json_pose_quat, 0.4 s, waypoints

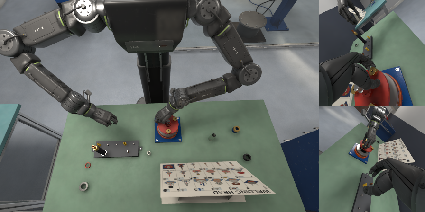R 343 -222 203, 0 0 -100, 26 97 0, 37, tips 12 15 105, 20 64 105, 5 64 106, -9 34 55, -18 33 50. L 304 41 117, 1 -1 -100, -42 91 -1, 33, tips 13 -17 104, 21 -62 106, 4 -62 105, -8 -34 56, -18 -33 50. Base. Camera 651 36 936, -46 -1 -89, 2 100 -2
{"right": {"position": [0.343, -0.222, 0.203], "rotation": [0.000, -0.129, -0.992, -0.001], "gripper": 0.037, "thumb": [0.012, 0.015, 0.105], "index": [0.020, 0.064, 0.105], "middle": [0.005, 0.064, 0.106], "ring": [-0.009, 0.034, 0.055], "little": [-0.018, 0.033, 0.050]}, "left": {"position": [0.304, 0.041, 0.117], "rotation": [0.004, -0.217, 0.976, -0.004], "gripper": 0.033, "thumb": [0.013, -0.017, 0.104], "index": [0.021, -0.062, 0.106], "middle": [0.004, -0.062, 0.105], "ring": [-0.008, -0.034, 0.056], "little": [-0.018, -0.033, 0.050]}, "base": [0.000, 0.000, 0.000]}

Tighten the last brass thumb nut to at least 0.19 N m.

{"right": {"position": [0.342, -0.221, 0.204], "thumb": [0.013, 0.014, 0.105], "middle": [0.005, 0.063, 0.105]}, "left": {"position": [0.297, 0.046, 0.116], "rotation": [0.000, -0.192, 0.981, 0.001], "gripper": 0.018, "index": [0.019, -0.047, 0.102], "middle": [0.006, -0.045, 0.099], "ring": [-0.008, -0.034, 0.055]}}
